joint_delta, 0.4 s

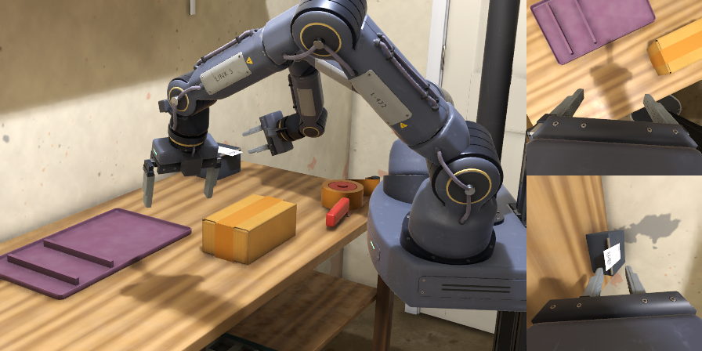R joints 24 60 -56 95 -29 -59 -47, 451 -673 117, 76 -50 -42, 35 -23 91, 40. L joints 0 43 21 90 -28 44 -28, 544 50 212, 17 -30 -94, -87 -50 0, 110. Torso joints 585. Base. Camera 339 1385 691, 3 -95 -31, -100 -4 2

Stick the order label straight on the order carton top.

R521550523409524548513500
